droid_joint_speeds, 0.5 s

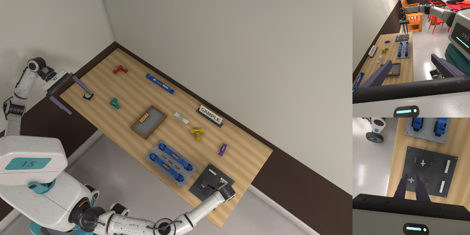R joints 109 73 -115 49 -69 92 -108, 424 -624 58, 3 22 -98, 99 -13 0, 23. L joints 86 45 -43 83 130 -94 140, 452 126 363, -10 -86 -51, -99 10 2, 128. Torso joints 268. Base. Camera 95 -633 1439, 41 24 -88, 48 -87 -2

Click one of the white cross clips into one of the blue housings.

[0.15, 0.26, 0.06, 0.73, -0.18, -0.17, 1.19, 0.85, 0.00, 0.00, 0.00, 0.00, 0.00, 0.00, 0.00, 0.00, 0.000, 0.000, 0.000, 0.000]
